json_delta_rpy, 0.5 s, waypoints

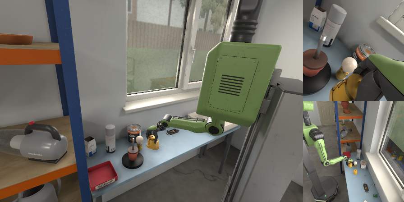R 443 -274 154, 0 1 -100, 95 -30 0, 50, tips 15 14 124, 21 79 125, 4 79 125, -13 73 121. Base. Camera 55 555 812, 42 -83 -36, -88 -47 7

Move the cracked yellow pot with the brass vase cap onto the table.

{"arm": {"position": {"x": -0.9, "y": -1.1, "z": -91.0}, "rotation": {"roll": -0.6, "pitch": 0.0, "yaw": 2.8}, "grip": 0.37, "thumb": {"thumb_x": 1.1, "thumb_y": 14.7, "thumb_z": -1.8}, "index": {"index_x": -0.4, "index_y": -9.1, "index_z": -1.1}, "middle": {"middle_x": 0.3, "middle_y": -6.2, "middle_z": -1.1}, "ring": {"ring_x": 0.0, "ring_y": -0.1, "ring_z": 0.0}}}
